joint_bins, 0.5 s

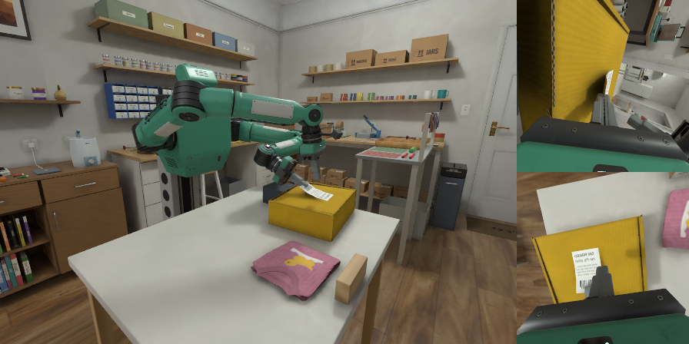R joints 111 10 -111 68 -66 72 48, 715 6 180, 13 13 -98, 9 -99 -12, 0. L joints 82 26 -93 115 18 -94 5, 643 56 121, 88 9 -47, 46 5 88, 0. Torso joints 535. Base. Camera 1067 -751 401, -61 75 -25, 78 63 0

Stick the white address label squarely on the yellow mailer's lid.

116 96 127 87 133 150 118 1 127 129 132 125 140 131 124 0 128 128 128 128
